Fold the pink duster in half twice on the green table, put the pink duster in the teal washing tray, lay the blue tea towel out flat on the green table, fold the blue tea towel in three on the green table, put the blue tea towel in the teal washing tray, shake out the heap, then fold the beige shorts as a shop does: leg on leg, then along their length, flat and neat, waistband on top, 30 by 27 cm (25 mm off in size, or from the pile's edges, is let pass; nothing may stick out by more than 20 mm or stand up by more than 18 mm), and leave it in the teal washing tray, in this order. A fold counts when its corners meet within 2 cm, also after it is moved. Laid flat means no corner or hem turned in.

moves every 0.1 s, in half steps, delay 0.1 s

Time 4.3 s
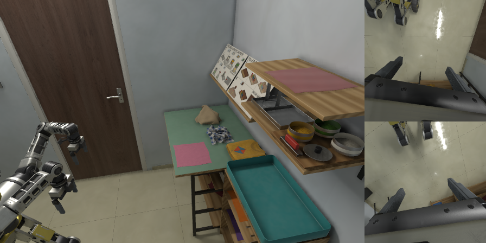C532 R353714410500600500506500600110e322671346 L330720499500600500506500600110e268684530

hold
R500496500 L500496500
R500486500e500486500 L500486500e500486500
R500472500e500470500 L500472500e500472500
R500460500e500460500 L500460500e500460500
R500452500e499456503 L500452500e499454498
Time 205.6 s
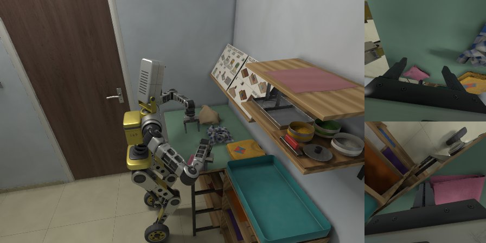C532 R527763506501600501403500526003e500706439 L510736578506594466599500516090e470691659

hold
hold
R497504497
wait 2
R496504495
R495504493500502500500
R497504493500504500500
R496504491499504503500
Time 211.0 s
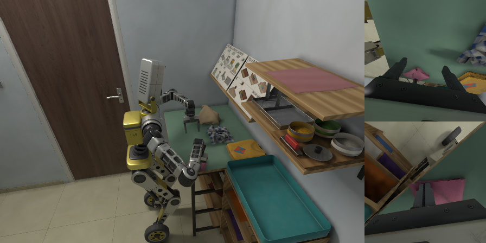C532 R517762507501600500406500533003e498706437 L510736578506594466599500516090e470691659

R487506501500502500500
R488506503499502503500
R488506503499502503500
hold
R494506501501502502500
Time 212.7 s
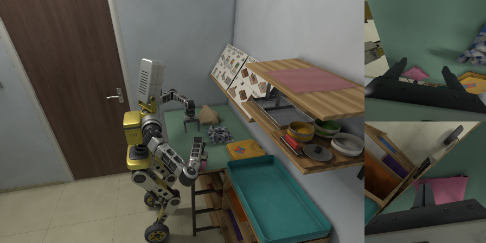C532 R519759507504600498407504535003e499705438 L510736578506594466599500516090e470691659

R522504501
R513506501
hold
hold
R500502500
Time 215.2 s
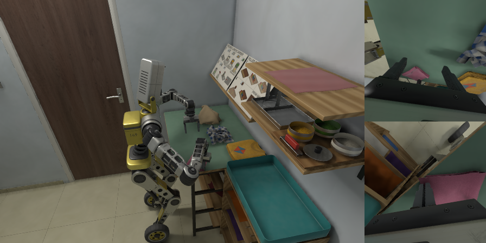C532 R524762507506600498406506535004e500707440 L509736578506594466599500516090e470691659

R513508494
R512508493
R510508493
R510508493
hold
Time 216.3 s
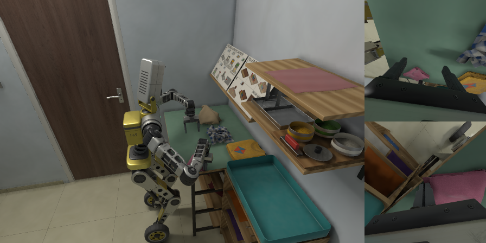C532 R527763506506600498407507535003e500706439 L509736578506594466599500516090e470691659

R499504498
hold
R496504500
R494504501
R490504502
R487504501
R487504501
R490504502
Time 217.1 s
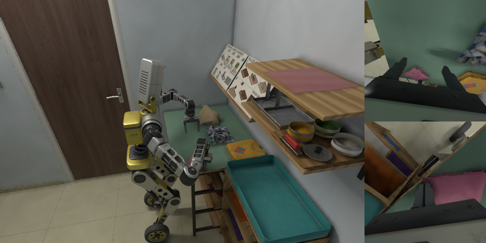C532 R526763507507600497407507535003e500707439 L510736578506594466599500516090e470691659

R490504502
R490504502
hold
hold
R497502499
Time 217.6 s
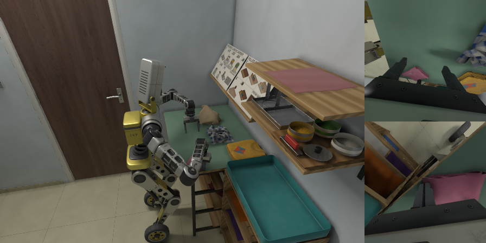C532 R524763507507600497407507535003e500707439 L510736578506594466599500516090e470691659

R497498499
R500494500
R506490498
R511492500501498502500
R513498501502498506500
R512500503504496509500
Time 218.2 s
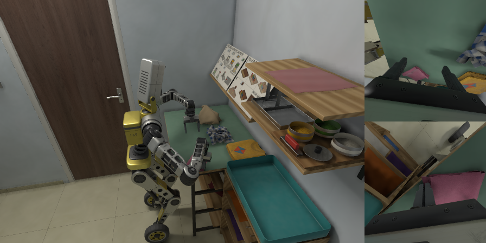C532 R525761507506600497406506535003e500706439 L509736578506594466599500516090e470691659

R510502502504494509500
R504506500
R502510499
R500510500
R500508500
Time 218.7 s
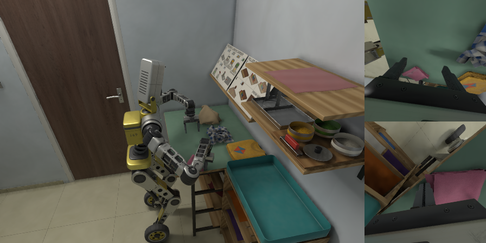C532 R527763507500600500405500532003e501706440 L510736578506594466599500516090e470691659

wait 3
R498504501
R496504502
R493504503
R491504504e502496499
R489504505
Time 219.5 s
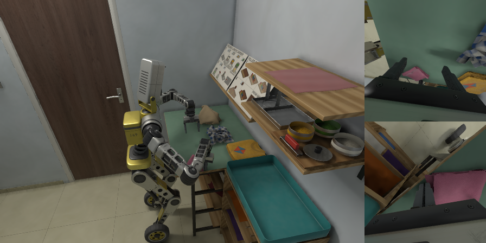C532 R527763507501600500405501532003e500707440 L510736578506594466599500516090e470691659

R489504505
R488504503
R488504503
hold
R493504503
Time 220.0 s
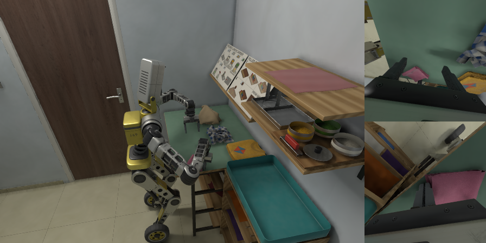C532 R525763508501600500405501532003e501706440 L510736578506594466599500516090e470691659

hold
hold
hold
R502496499
R506488498501502502511
R506476493508506503500
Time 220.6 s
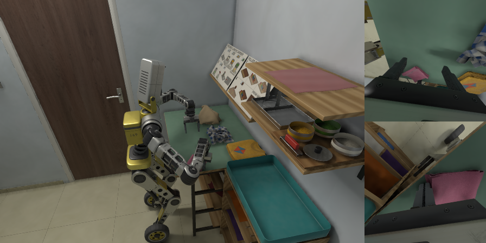C532 R525763508500600500405500532003e501706440 L510736578506594466599500516090e470691659

R504466489515510504512
R504464483519514503500
R502470480519514503504
R501480482514510503500
R500486489510506502500
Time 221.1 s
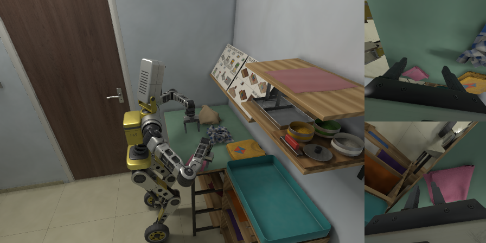C532 R526755505498599513409493541030e495701433 L510736578506594466599500516090e470691659

R500494496
hold
R500500500
hold
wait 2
R495500504498500501497
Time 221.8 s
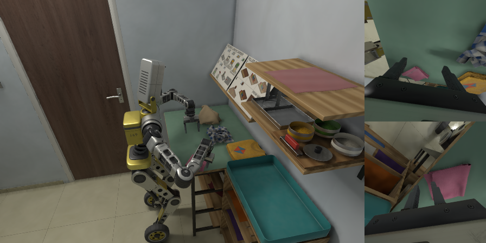C532 R526753503498598517410490543030e493700430 L510736578506594466599500516090e470691659

R490502507497498499494
R483502512496498500500
R480504513493498499495
R479506516493498499500
R477508517491498500493
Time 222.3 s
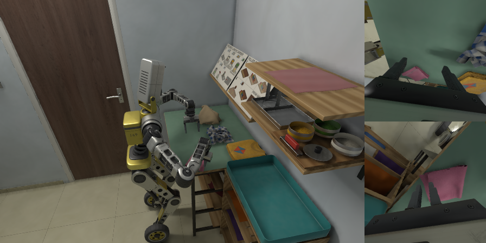C532 R523753506498599514409493542019e495701432 L510736578506594466599500516090e470691659

R477512517490498498500
R480516515490496498495
R482520510488496498500
R487524506486496497500
R493526503
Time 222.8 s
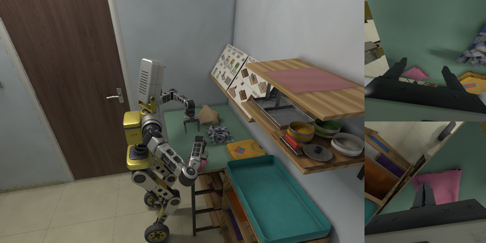C532 R517757510499600504408498540004e499705438 L510736578506594466599500516090e470691659

R498524501
R500520500
R500514500
R500508500498500501497
hold
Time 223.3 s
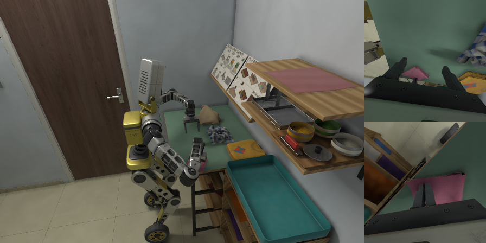C532 R516762510500600500408500539004e499708440 L509736578506594466599500516090e470691659

R500506500500500500506
hold
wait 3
R498506501
R496506502
R493506503
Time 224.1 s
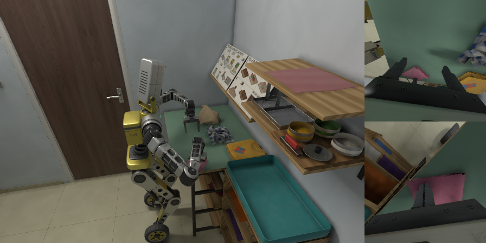C532 R516762510501600500408501539002e500708440 L509736578506594466599500516090e470691659

R491506504
R489506505
R486506504
R486506504
R486506504
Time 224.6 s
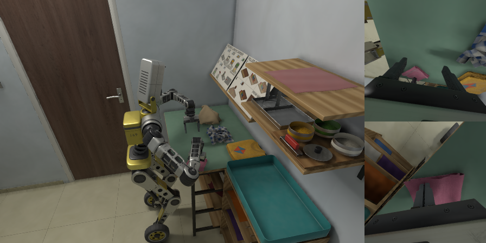C532 R515762511501600500408501539002e500708440 L510736578506594466599500516090e470691659

R489506505
hold
R494506501
hold
hold
R496498500
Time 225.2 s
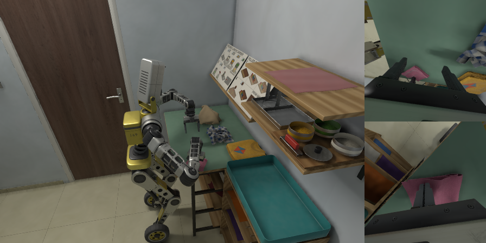C532 R513762511501600500408501539002e500709441 L510736578506594466599500516090e470691659

R496492500
R504484498
R514480496
R525486493
R531494491
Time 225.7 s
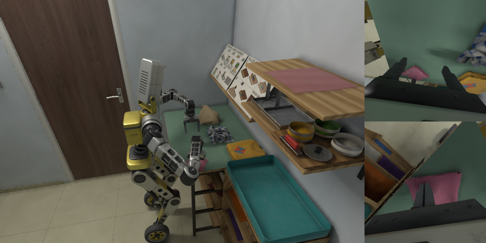C532 R515759511500600500408501539002e500707440 L509736578506594466599500516090e470691659

R533498490
R531498491
R525500491
R517500493
R507500497
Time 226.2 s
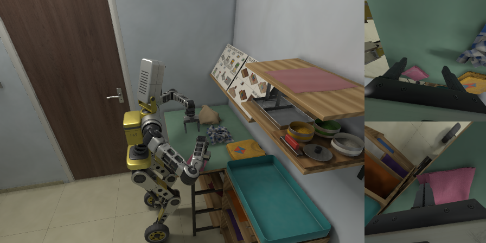C532 R522759508500600500408500539002e500706440 L510736578506594466599500516090e470691659

hold
hold
R499502498
R497504497
R496508495
R494510496500502500500
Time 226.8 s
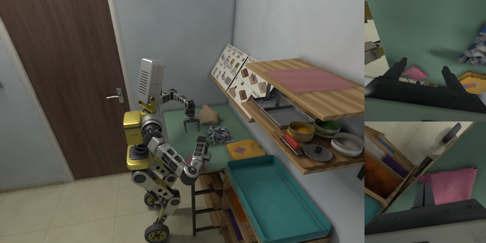C532 R522759508500600500408500539002e500705439 L510736578506594466599500516090e470691659

R495510498
R497512499500502500500
R497512499
R497512499
R500510500
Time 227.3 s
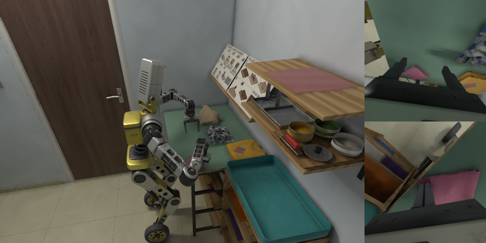C532 R521762507500600500408500540002e499706439 L510736578506594466599500516090e470691659

R500506500
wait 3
R502506499
R504506498
R506506498
R509506496
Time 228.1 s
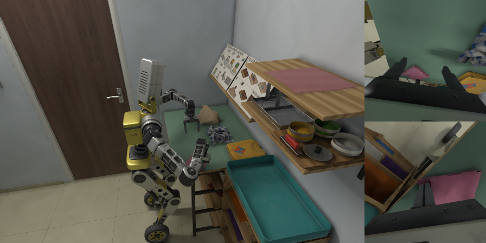C532 R522763507500600500408500540003e499707439 L509736578506594466599500516090e470691659

R512506497
R512506497
R512506497
R514506496
R514506496
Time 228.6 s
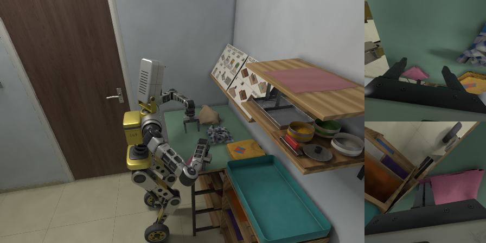C532 R524763507500600500408500540003e499707439 L509736578506594466599500516090e470691659

R512506497
R509506496
R509506496
R509506496
R507506497
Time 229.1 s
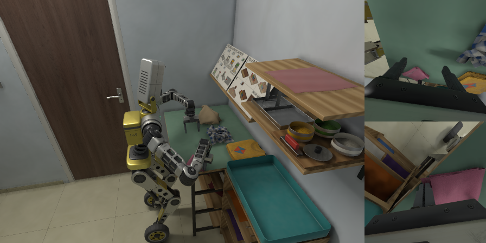C532 R526763506500600500408500540003e499706439 L509736578506594466599500516090e470691659

R506506498
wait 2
R502502499
R500496500
R498488501e504490498
R496482502e506486498
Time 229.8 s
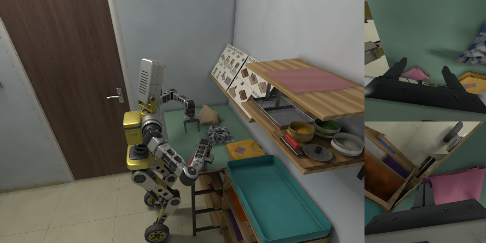C532 R526763506500600500408500540002e500706439 L510736578506594466599500516090e470691659

R494480502
R495480504
R498484505
R498490505
hold
